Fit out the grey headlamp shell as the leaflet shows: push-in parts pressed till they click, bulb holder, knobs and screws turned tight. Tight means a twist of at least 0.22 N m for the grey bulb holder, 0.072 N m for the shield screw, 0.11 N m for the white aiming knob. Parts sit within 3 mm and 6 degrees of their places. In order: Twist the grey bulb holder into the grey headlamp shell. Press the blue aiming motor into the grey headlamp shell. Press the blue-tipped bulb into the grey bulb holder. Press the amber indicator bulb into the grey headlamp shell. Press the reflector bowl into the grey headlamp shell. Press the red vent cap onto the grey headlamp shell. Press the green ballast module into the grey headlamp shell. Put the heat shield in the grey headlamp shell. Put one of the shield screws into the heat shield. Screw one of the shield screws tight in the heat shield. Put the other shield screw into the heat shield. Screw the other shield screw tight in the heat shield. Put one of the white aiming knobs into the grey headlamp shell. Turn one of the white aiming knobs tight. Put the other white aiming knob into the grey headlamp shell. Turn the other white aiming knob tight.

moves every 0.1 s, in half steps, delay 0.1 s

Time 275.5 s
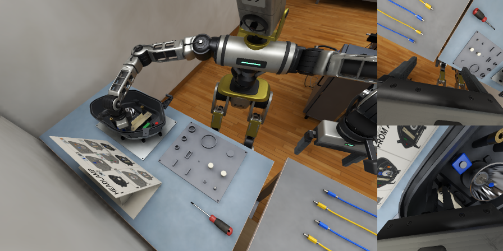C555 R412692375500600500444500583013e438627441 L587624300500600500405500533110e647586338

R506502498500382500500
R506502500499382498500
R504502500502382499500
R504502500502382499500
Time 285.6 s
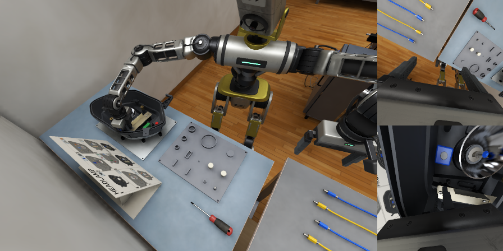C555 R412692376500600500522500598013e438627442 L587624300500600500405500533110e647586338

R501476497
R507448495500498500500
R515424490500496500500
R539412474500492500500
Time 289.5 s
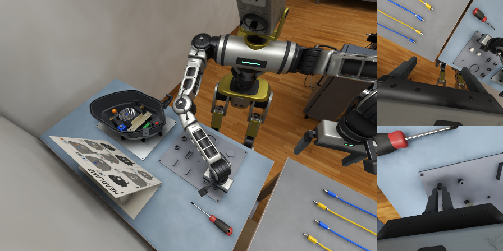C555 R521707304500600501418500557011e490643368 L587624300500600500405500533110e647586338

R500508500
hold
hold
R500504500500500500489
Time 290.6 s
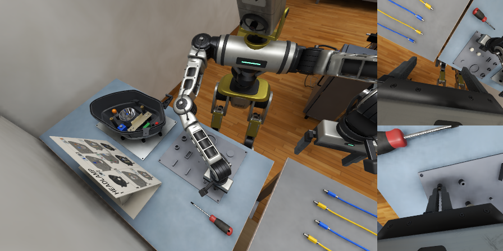C555 R521707304500600500418500557008e490643368 L587624300500600500405500533110e647586338

R495448504
R488424513500498500500
R469412536500494500500
R450408559502488499500
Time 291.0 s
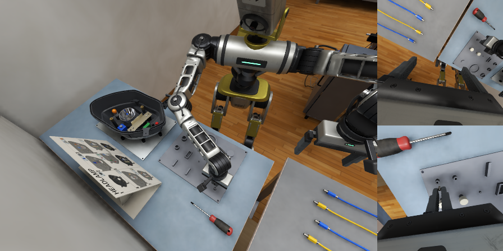C555 R517693308499600499417500556008e481637370 L587624300499600500405499533110e647586338

R435418573502482499500
R426432584502476499500
R422446589502470499500
R419456593504464499500
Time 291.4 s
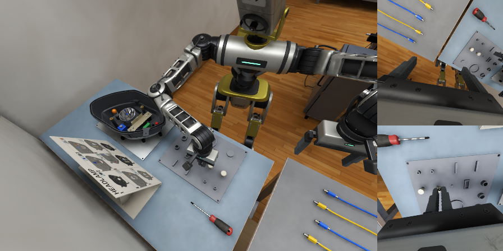C555 R502677325500600499408500540008e460632384 L587624300499600500405499533110e647586338

R417462595504462499500
R416468598503462501500
R415476599503464501500
R415482599502464499500
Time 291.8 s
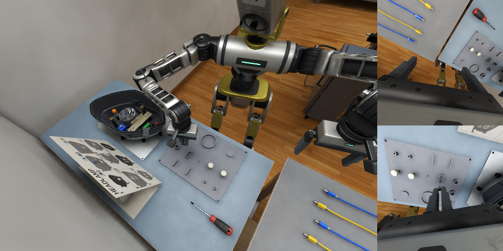C555 R483670346499600500401499513008e444628405 L587624300499600500405499533110e647586338

R415488599502462499500
R413492599502462499500
R413496599502462499500
R413500599502464499500
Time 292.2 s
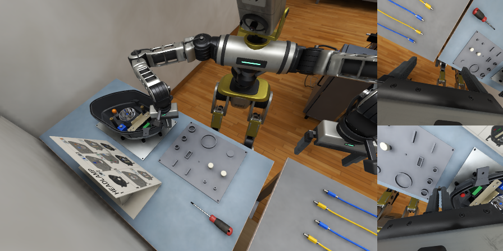C555 R464667368500600500401500485008e437623434 L587624300499600500405499533110e647586338

R415504599500466500500
R416510598500468500500
R416522596500474500500
R418536591502480499500
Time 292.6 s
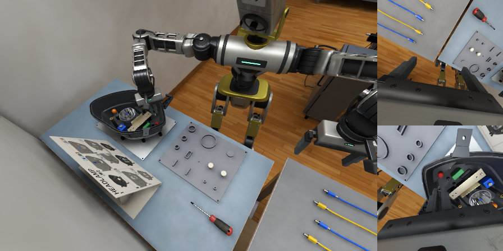C555 R445670389500600499407500462008e442614462 L587624300499600500405499533110e647586338

R432550577502486499500
R448558559e522486539
R469554536
R488540513
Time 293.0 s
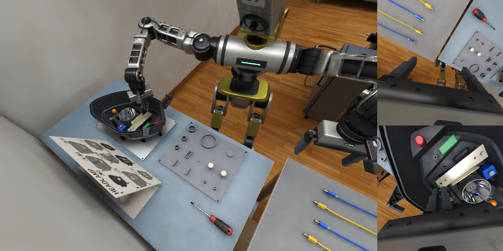C555 R434682403500600500410500457008e447610471 L587624300500600500405500533110e647587338

R499526503
R500516500
R500508500
hold
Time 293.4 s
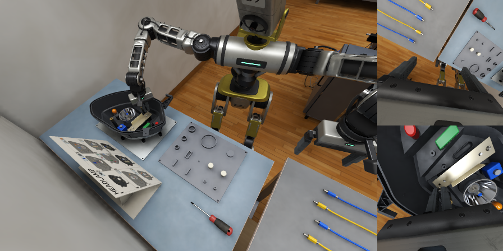C555 R433686403500600500410500457008e447610471 L587624300500600500405500533110e647586338

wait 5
R500502500
R500506500
R500510500500498500500
R500510500
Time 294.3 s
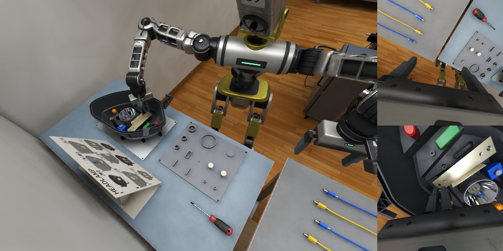C555 R433687403500600500410500457008e447610470 L587624300500600500405500533110e647587338

R500510500
R500510500
R500510500
R499510498
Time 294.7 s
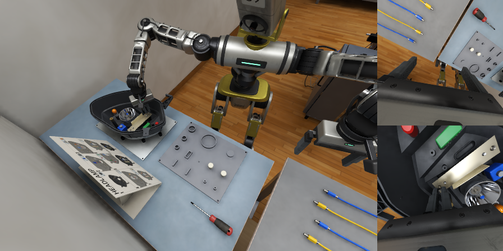C555 R433689403500600500410500456008e446610470 L587624300500600500405500533110e647587338

R499510498
R500510500
R500508500
R500504500
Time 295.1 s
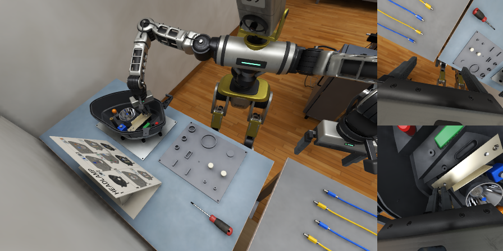C555 R433691403500600500410500456008e446610469 L587624300500600500405500533110e647587338

hold
hold
R502500499499550503500
R504500500499600503500
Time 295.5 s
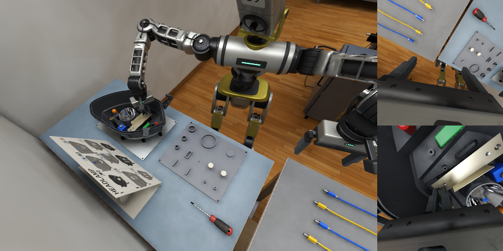C555 R433691403500600500408500460008e446610469 L587624300500600500405500533110e647587338

R506500500500616500500
R506500498500618500500
R505500496500618500500e499510503
R505500496500618500500
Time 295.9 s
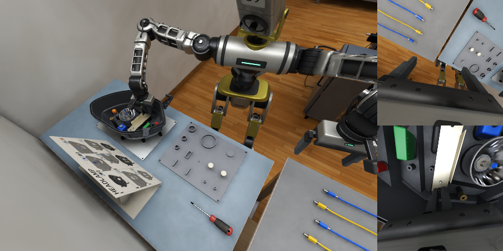C555 R435692403500600500411500546008e446611469 L587624300500600500405500533110e647586338

R502500495501618502500
R502500495501618502500
R501498493501618502500
R500498496500600500510
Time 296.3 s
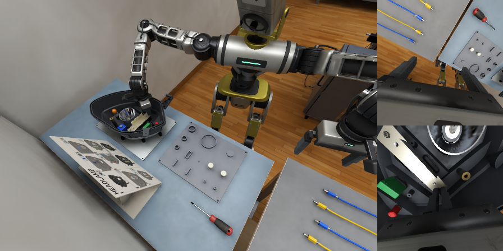C555 R435692402500600500480500598008e446611468 L587624300500600500405500533110e647586338

R499498498500518500505
R500500504500430500500
R498502505500390500500
R498500505500382500500e503502507
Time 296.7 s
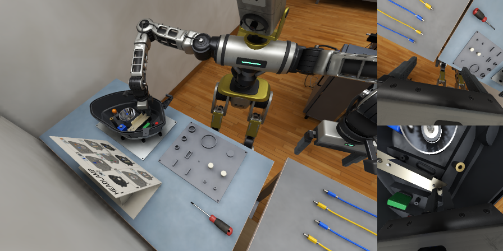C555 R435691402500600500474500597013e446610468 L587624300500600500405500533110e647586338

R498500505499382498500
R497500503499382498500
R494500502500382500500
R494500502500382500500
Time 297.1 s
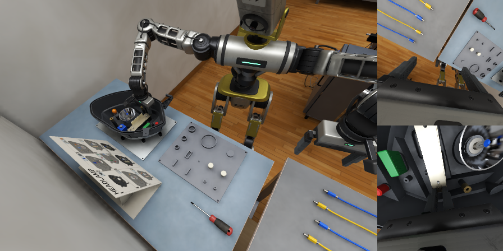C555 R435691403500600500408500540013e446610469 L587624300500600500405500533110e647586338

R494500500500382500500
R496500500499398498487
R500502500500482500500e500504500
R503502501500570500500
